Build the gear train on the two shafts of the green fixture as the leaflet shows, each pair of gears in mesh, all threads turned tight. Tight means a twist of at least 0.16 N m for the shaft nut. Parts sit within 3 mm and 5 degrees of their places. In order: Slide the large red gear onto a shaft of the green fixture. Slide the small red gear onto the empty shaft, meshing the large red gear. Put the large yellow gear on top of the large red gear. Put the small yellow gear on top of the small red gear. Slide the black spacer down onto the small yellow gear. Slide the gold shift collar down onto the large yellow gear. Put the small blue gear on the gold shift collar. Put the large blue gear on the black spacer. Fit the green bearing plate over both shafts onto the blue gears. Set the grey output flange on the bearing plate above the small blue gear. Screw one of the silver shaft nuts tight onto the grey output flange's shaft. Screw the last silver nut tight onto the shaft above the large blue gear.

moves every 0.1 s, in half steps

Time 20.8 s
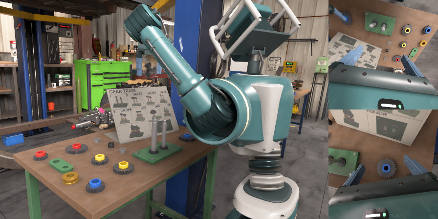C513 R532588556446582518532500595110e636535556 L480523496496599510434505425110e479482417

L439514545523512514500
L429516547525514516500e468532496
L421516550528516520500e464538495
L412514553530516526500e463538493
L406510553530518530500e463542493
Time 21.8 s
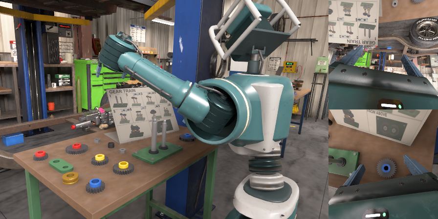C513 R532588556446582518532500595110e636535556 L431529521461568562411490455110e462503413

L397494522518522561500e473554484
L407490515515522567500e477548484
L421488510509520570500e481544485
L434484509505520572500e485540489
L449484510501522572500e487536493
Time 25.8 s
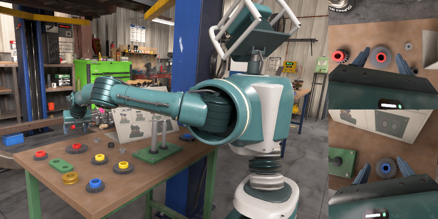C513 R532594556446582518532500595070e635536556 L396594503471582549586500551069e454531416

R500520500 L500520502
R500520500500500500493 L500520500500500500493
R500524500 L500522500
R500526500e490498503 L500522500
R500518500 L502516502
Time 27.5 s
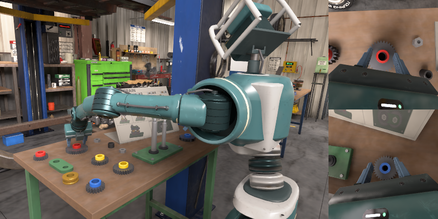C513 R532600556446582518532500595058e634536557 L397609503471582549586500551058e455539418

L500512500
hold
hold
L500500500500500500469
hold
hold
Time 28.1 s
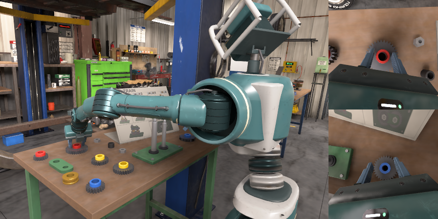C513 R532600556446582518532500595058e634536557 L397610503471582549586500551043e455539419

hold
hold
hold
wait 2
L508476499
L520448499
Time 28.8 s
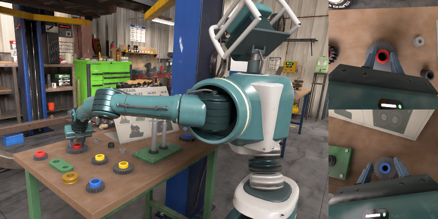C513 R532600556446582518532500595058e634536557 L397610503471582549586500551037e455538418

L542418501
L566406497
L580410494502502502500e501426454
L584418496e505440458
L588424496502502500500e510442465
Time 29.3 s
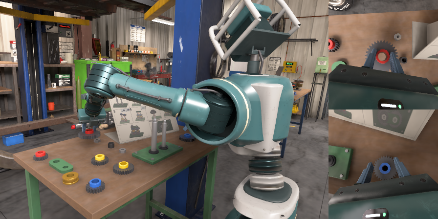C513 R532601556446582518532500595058e634537557 L415589502471582549586500551037e455520407

L590424495e514440471
L592428493500502500500e516444475
L596432493500504500500e518446479
L598438493e521450482
L600442493502502500500e523452486
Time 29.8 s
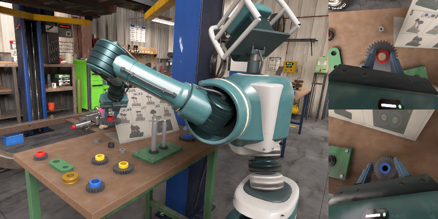C513 R532600556446582518532500595058e634536557 L440572500472582549587500549037e459505401

L604446492502502500500e523456490
L604450492e524458496
L606458492500504500500e526458504
L608468492e527460510
L610480494502504500500e527464518
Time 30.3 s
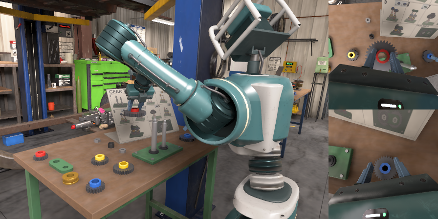C513 R532600556446582518532500595058e634536557 L468561498473582550588500547037e466493400

L608492494502506502500e526468526
L586506496e522478528
L558512498500504500500e514488525
L530508498e509494515
L510500499
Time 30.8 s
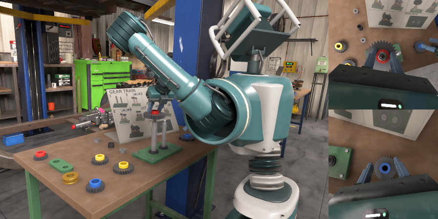C513 R532600556446582518532500595058e634536557 L487563497474582551590500544037e471488407

R500500498 L504498500
hold
hold
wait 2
L502502500
L502514502
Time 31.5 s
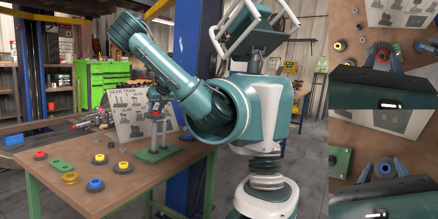C513 R532600556446582518532500595058e634536557 L488563497475582551590500544037e471488407

L502522502
L500522500
L500522498
L502528498
L502540498
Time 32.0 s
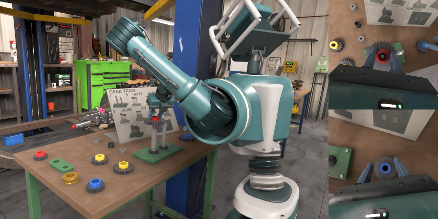C513 R532600556446582518532500595058e634536557 L488571497474582551590500544037e469491411

L500556500
L500566500
L500570500
L500570500
L500568500
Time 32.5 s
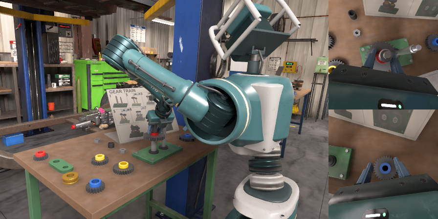C513 R532600556446582518532500595058e634536557 L488588497475582551590500544037e464503419

L500562500
L500550500
L500538500
L500526500
L500512500
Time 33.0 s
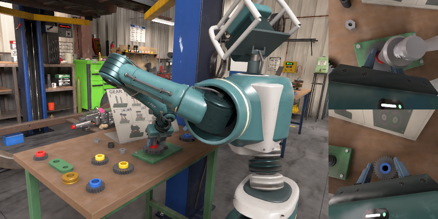C513 R532600556446582518532500595058e634536557 L488603497475582551590500544037e460515424

hold
hold
L500506500500500500515
L500502500
L500500500
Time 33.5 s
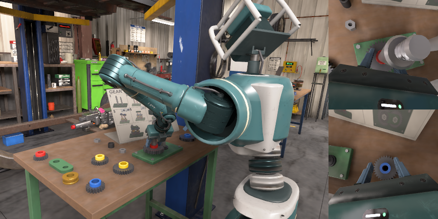C513 R532601556446582518532500595058e634536557 L488603498474582552590500544048e460515424

hold
hold
hold
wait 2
L505474490e505474490
L510450475500498500500e508456475
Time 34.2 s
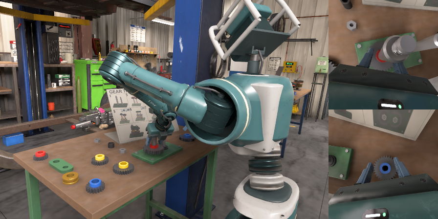C513 R532600556446582518532500595058e634536557 L489599496474582552590500544052e461513423

L508444445500492500500e503458454
L498454420502486502500e493468434
L466462420504482502500e490478413
L433470435504480502500e484502395
L409478457502480502500e476538387
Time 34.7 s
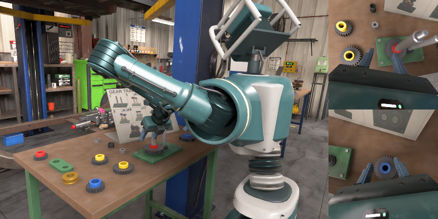C513 R532600556446582518532500595058e634536557 L480588478466580550582500557052e459506402

L396486473502480502500e481548403
L391492488502482502500e491544426
L391494496502484504500e494540444
L390496500502486504500e499524464
L390498504502486502503
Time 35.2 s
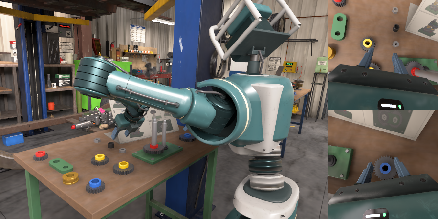C513 R532600556446582518532500595058e634536557 L453586476458578546573500568052e456517383

L392498508502486502500
L392500508502486504500
L392504506504484504500e492526507
L392506506504484504500e491528513
L390508504502484504500e493516517
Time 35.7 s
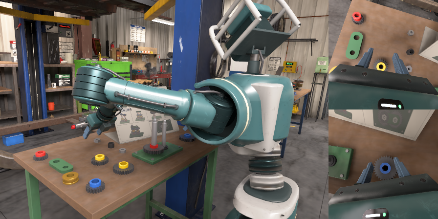C513 R532600556446582519532500595058e634536557 L423587477450576541563500578055e455522383

L392508504502484504500
L394512504502484504500
L394514502502482504500
L394518502502480504500
L394522500504480504503e494522555
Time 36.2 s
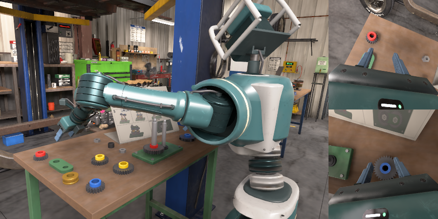C513 R532600556446582519532500595058e634536557 L391592477441574532548500588055e453527393

L398528497504480506500
L401530495502478506500
L421528496500480504500
L446522498502486504500
L472512500502492504500
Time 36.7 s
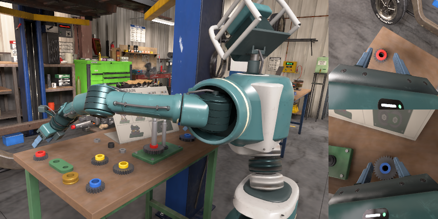C513 R532600556446582518532500595058e633536557 L369599476434571524533499594058e453535408

L490504501
hold
L500502502
L500502502
hold
hold
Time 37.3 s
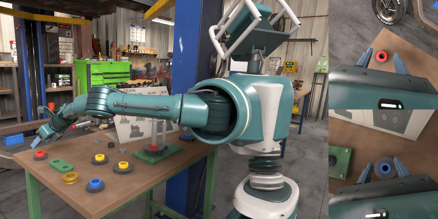C513 R532600556446582518532500595058e633536557 L369599476433571523532500595058e453537409

L496514502
L492528505
L490536507
L490534505
L496530502
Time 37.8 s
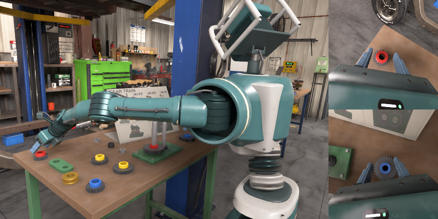C513 R532600556446582518532500595058e633536557 L367606477433571523533500595058e454542414

L500524500
L500514500
hold
hold
L500500500500500500468
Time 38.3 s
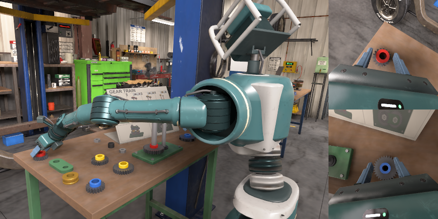C513 R532600556446582518532500595058e633536557 L367609477433571523532500595058e454544415

hold
hold
hold
hold
hold
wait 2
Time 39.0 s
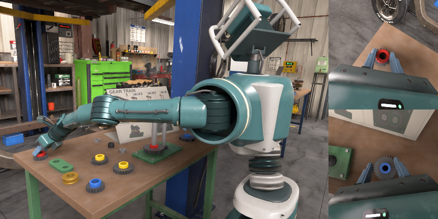C513 R532600556446582518532500595058e633536557 L367609477433571523533500595037e454544415

L506476502
L516452503
L541436511500504500500
L572438521500506500500
L586444528500506500500e499438464
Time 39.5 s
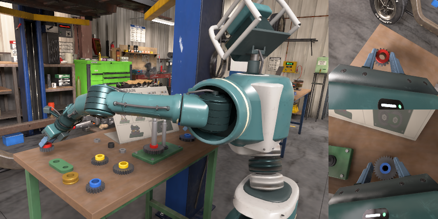C513 R532600556446582518532500595058e633536557 L376598480434571525535500594037e452534408

L590450528500506500500
L592454529500508500500
L594456529500508500500
L592456529500508500500
L593458531500508500500e508462501
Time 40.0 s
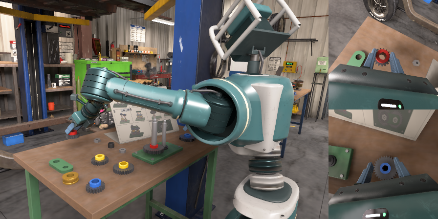C513 R532600556446582518532500595058e634536557 L401586487435570529541500591037e453523402

L595460531500508500500
L597460533500508500500
L595460531500508500500
L595462531500508500500
L595462531500508500500e514468527
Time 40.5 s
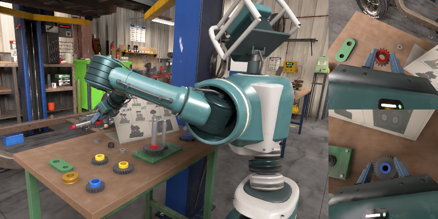C513 R532600556446582518532500595058e634536557 L426575496437570534548500588037e456515405

L599464531500508498500e516466533
L596464529500508500500
L598468529500510500500
L600472527500510500500
L600474525500510500500e525472542
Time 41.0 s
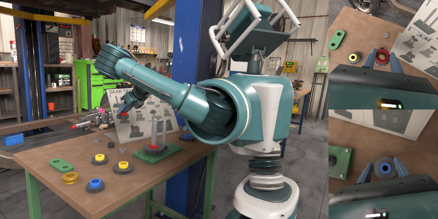C513 R532600556446582518532500595058e634536557 L453566504441571539555500584037e460507414

L600476523500510500500e529470546
L604482523500510500500
L604488519500510500500
L603496515500510500500
L605504508500510500500
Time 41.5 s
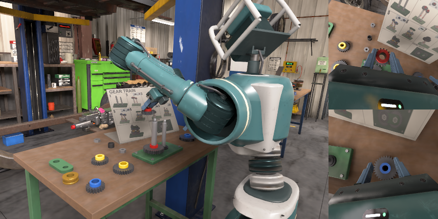C513 R532600556446582518532500595058e634536557 L478562509444570544562500579037e468501427

L599514505500510500500e536490552
L578520500500510500500e529494540
L552518496500508500500
L528512496
L512504497
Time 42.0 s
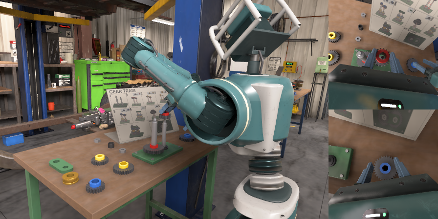C513 R532600556446582518532500595058e634536557 L499566509448570548568500573037e475501437

hold
hold
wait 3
L498504504
L497516508
L497522510500498500500
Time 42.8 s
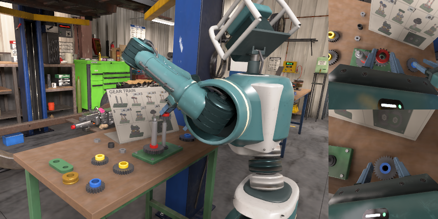C513 R532600556446582518532500595058e634536557 L499568510448570548568500573037e475502438

L498522506
L500522502
L500524500
L500532498500498500500
L500550500500496500500
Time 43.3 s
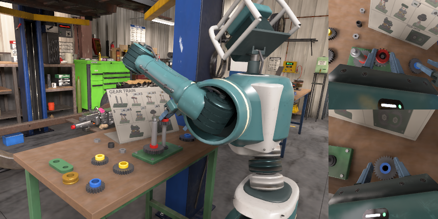C513 R532600556446582519532500595058e634536557 L499575511447571547567500574037e475506441

L500562500500496500500
L500566502500496500500
L500568502500496500500
L500564502500496500500
L500554502500496500500
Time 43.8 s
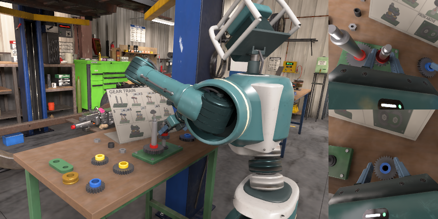C513 R532600556446582519532500595058e634536557 L499593511445571545564500577037e475517449

L500538502
L500526500
L500520500
L500518500
L500518500
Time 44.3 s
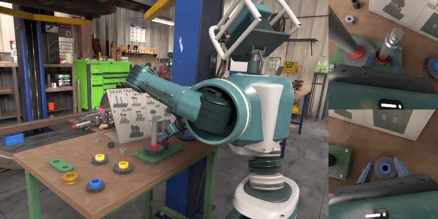C513 R532600556446582518532500595058e634536557 L499601511445571544563500578037e476523451

L500514500
hold
hold
L500506500498500498516
L500502500
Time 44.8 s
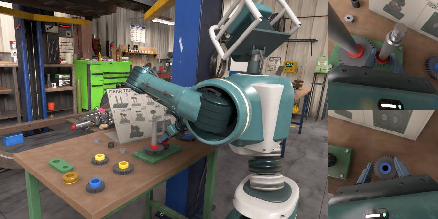C513 R532600556446582518532500595058e634536557 L499602511445570545563500578042e476524451

L498498502
L500496500
hold
hold
hold
hold
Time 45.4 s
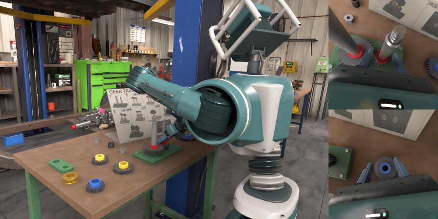C513 R532600556446582518532500595058e634536557 L499602511445571544563500578053e476523451

L511474491500502500500
L523448480498506498500
L533436459494516494500
L534442441491526491500e472446446
L505458425489530489500e454452415
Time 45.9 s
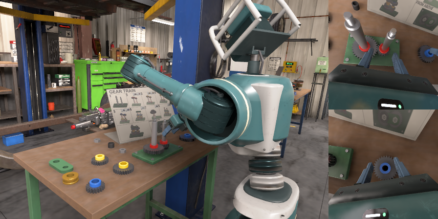C513 R532600556446582518532500595058e634536557 L505589501455575549573500568053e472514444

L470474414489528491500e440466386
L440492416491520493500e436486368
L424506423494514496500e446500364
L417516430496510498500e458510361
L415520432496506498503e470520360
